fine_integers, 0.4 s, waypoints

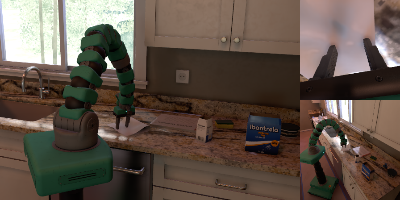R 382 397 15, -2 26 -96, -99 -13 -1, 48. Camera -260 -1191 619, 44 86 -26, 89 -45 3
38238,39667,1534,-22104,19419,2842,4822

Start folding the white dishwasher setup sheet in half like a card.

40890,33867,1534,-23910,17472,2988,4819
